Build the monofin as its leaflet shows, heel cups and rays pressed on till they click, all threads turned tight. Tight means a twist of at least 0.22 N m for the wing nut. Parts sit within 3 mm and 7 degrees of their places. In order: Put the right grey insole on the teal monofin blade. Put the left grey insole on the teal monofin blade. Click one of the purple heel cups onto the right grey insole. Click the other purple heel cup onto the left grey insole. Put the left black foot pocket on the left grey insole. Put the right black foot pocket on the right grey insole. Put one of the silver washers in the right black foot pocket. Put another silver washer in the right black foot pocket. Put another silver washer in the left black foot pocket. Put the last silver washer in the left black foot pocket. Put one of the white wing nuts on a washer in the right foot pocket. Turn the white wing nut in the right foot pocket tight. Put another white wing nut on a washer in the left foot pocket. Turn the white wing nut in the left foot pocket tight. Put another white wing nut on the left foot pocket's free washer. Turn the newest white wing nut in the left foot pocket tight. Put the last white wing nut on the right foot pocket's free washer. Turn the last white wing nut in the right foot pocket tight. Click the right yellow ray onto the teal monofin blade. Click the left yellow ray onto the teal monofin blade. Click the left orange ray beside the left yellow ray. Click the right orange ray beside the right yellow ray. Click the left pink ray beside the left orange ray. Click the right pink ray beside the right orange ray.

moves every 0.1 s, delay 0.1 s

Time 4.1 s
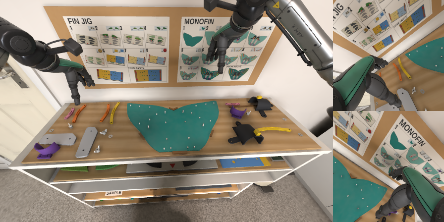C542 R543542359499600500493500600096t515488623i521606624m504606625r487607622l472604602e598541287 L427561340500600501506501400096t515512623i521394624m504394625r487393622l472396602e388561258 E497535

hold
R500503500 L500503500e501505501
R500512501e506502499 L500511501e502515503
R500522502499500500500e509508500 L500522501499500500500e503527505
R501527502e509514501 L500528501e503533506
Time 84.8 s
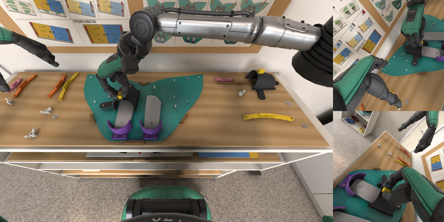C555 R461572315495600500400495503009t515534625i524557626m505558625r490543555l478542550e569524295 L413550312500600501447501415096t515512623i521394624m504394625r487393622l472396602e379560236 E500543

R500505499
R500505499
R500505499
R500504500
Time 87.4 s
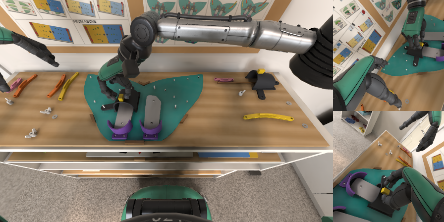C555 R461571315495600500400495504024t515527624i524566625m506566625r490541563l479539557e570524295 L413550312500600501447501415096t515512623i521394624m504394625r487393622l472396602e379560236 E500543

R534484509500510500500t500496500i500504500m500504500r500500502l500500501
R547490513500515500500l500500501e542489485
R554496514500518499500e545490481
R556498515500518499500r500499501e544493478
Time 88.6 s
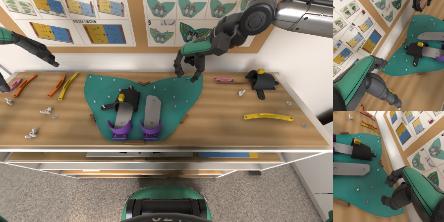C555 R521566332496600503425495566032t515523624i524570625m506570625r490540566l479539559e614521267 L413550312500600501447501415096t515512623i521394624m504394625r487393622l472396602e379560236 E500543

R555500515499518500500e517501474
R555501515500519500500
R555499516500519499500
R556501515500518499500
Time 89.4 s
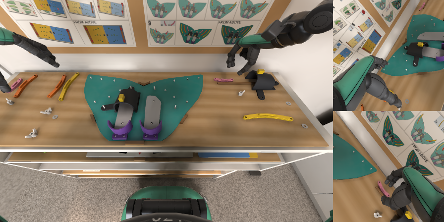C555 R567567345498600504469496595032t515523624i524570625m506570625r490540566l479539559e624525249 L413550312500600501447501415096t515512623i521394624m504394625r487393622l472396602e379560236 E500543

R553502514499518500500
R550503514500517500500
R542506512500514499500
R531510508500509499500e501498499
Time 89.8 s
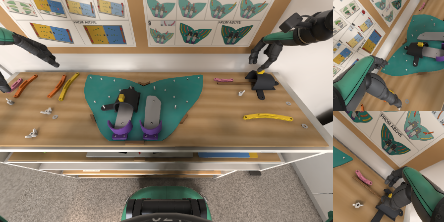C555 R588568352498600504493496600032t515523624i524570625m506570625r490540566l479539559e625527247 L413550312500600501447501415096t515512623i521394624m504394625r487393622l472396602e379560236 E500543

R517510504500505499500
R507505502
hold
hold
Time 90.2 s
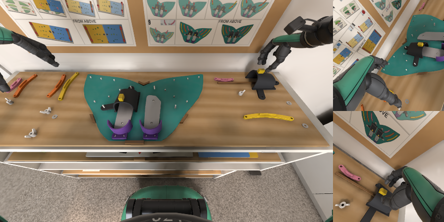C555 R594571353500600504499496600032t515523624i524570625m506570625r490540566l479539559e625526247 L413550312500600501447501415096t515512623i521394624m504394625r487393622l472396602e379560236 E500543

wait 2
R499504500501499501500
R499507500
R500509500
R500508500
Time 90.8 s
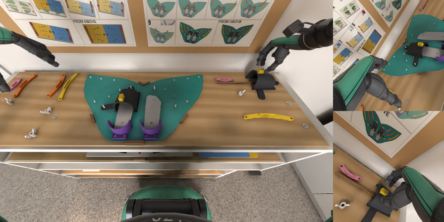C555 R594572353499600504498496600032t515523624i524570625m506570625r490540566l479539559e625526247 L413550312500600501447501415096t515512623i521394624m504394625r487393622l472396602e379560236 E500543

R500507500
R500505500
R500503500
hold
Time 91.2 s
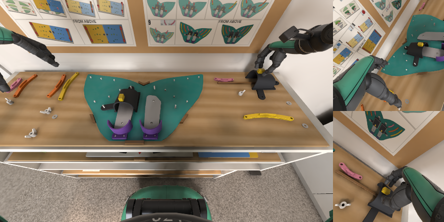C555 R594575354499600504498496600032t515523624i524570625m506570625r490540566l479539559e625527247 L413550312500600501447501415096t515512623i521394624m504394625r487393622l472396602e379560236 E500543

hold
Rt500502500i500497500m500497500
Rt500504500i500495500m500495500
Rt500504500i500495500m500495500
Rt500504500i500495500m500495500
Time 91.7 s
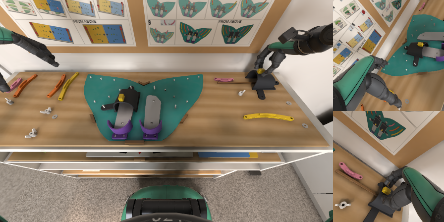C555 R594575354499600504498496600026t515526624i524567626m506567625r490540566l479539559e625527247 L413550312500600501447501415096t515512623i521394624m504394625r487393622l472396602e379560236 E500543

Rt500503500i500495500m500495500
Rt500503500i500495500m500495500
Rt500503500i500494500m500495500
Rt500504500i500494500m500495500
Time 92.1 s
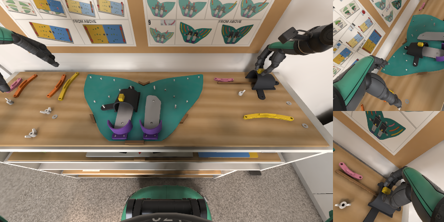C555 R594575354499600504498496600016t515529624i524561626m506561625r490540566l479539559e625527247 L413550312500600501447501415096t515512623i521394624m504394625r487393622l472396602e379560236 E500543

Ri500494500m500495500
Rt500504501i500497500m500494500
Rt501506498i499496498m500497498r500500499
Rt501513496i498494497m499495497r500500497l500501498
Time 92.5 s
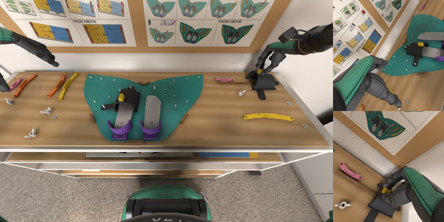C555 R594575354499600505498495600011t515531625i524557626m507557627r490540566l479539559e625527247 L413550312500600501447501415096t515512623i521394624m504394625r487393622l472396602e379560236 E500543

Rt502519493i498491496m499492495l501500497
Rt502518494r500500497
Rt502518494i498490497m500491496r500500497l501501497
Rr500500497l501500497
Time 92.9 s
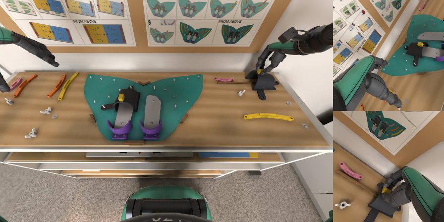C555 R594575354499600504498496600009t515533624i524556625m506557625r490540563l479539557e625527247 L413550312500600501447501415096t515512623i521394624m504394625r487393622l472396602e379560236 E500543

Rr500500497
R500498500r500500497l500500498
R500494499
R499487499
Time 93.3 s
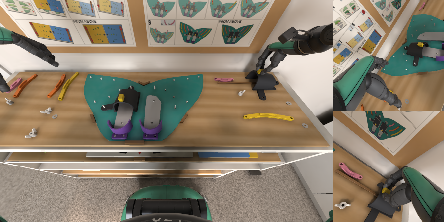C555 R594575354499600504498496600009t515532624i523556626m507557625r491540559l479539553e625527247 L413550312500600501447501415096t515512623i521394624m504394625r487393622l472396602e379560236 E500543

R493479497500498500500r499501498l500501498
R485473495500495500500
R472476491500489499500
R461483487500484499500
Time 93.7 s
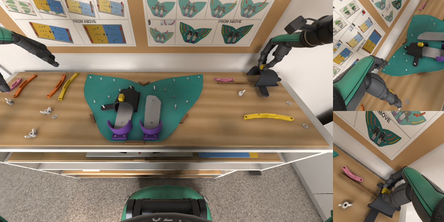C555 R590567352499600505494495600009t515532624i523556626m507557625r490540557l479540552e625525247 L413550312500600501447501415096t515512623i521394624m504394625r487393622l472396602e379560236 E500543

R456491485500481499500r500502499l500501499
R455496485500481500500
R454499485500481500500
R454500484500481500500e497495508
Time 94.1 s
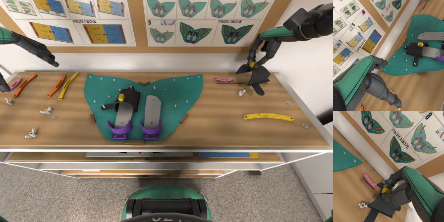C555 R572563346499600505468495595009t515532624i523556626m507557625r490542556l478541551e624525248 L413550312500600501447501415096t515512623i521394624m504394625r487393622l472396602e379560236 E500543

R454499484500480500500
R455498484500480500500
R454499484500480500500
R454499485500481500500
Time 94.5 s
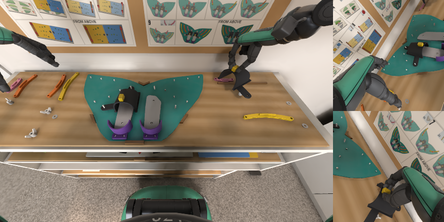C555 R554563339499600505443495582009t515532624i523556626m507557625r490542556l478541551e622523253 L413550312500600501447501415096t515512623i521394624m504394625r487393622l472396602e379560236 E500543

R454500484500481500500
R454499484501481500500e490493518
R454499484501481500500
R455498485501481500500
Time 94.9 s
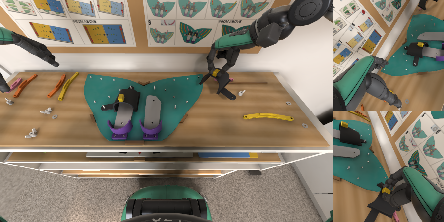C555 R535563332498600505423495564009t515532624i523556626m507557625r490542556l478541551e618521261 L413550312500600501447501415096t515512623i521394624m504394625r487393622l472396602e379560236 E500543

R455499484500481500500
R455499484500481500500
R454499484500480500500
R454499485501480501500e476497526
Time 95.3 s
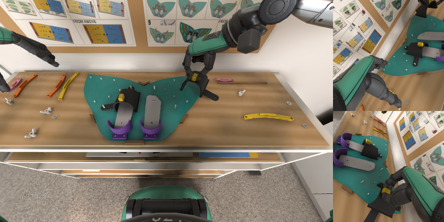C555 R516563326498600505409496541009t515532624i523556626m507557625r490542556l478541551e610521271 L413550312499600501447501415096t515512623i521394624m504394625r487393622l472396602e379560236 E500543

R454500484501481501500e475498525
R455500484501481500500e472498525
R458502485501482500500e472500523
R462503487501484501500
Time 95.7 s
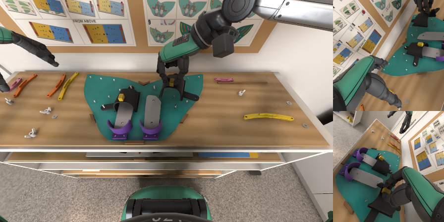C555 R498563319496600505401496514009t515532624i523556626m507557625r490542556l478541551e599520281 L413550312499600501447501415096t515512623i521394624m504394625r487393622l472396602e379560236 E500543

R470508489500488501500
R479510492500493500500
R490507497501497500500
R497503499
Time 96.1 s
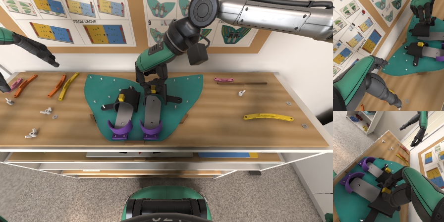C555 R487567315496600504400496499009t515532624i523556626m507557625r490542556l478541551e592522286 L413550312500600501447501415096t515512623i521394624m504394625r487393622l472396602e379560236 E500543

R500500499
hold
hold
R499501499498502501500
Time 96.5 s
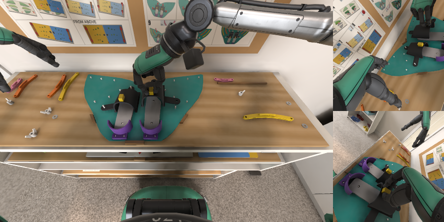C555 R486567315495600505400495499009t515532624i523556626m507557625r490542556l478541551e592522286 L413550312500600501447501415096t515512623i521394624m504394625r487393622l472396602e379560236 E500543

R498503499496503501500
R498504499
R499505499499501500500
R500505499
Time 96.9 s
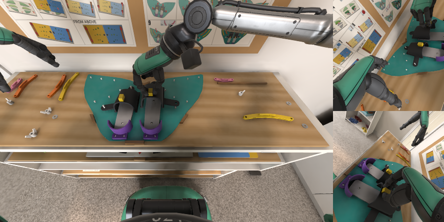C555 R485568315494600502400494502009t515532624i523556626m507557625r490542556l478541551e591523287 L413550312500600501447501415096t515512623i521394624m504394625r487393622l472396602e379560236 E500543

R500506500
R500506500t503519494i499492497r500501500
R500506500
R500505500
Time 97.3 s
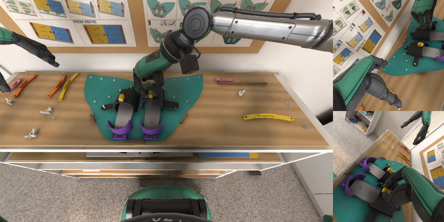C555 R485571315495600501400495502009t515533624i523556626m507557625r490543556l478541551e591524287 L413550312500600501447501415096t515512623i521394624m504394625r488393622l472396602e379560236 E500543

R500505500
R500505499
R500506499
R500506500
